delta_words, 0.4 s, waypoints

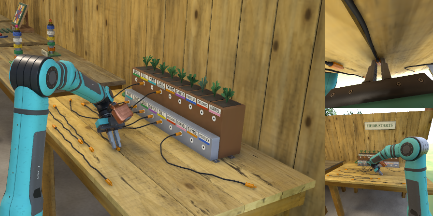R -156 712 1567, 35 75 -56, 85 0 53, 12. Base. Camera 1547, 2 32 95, 100 -5 0

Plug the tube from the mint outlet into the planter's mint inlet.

R right 22 up 87 away 87 ccw 24 close 12 B500500500
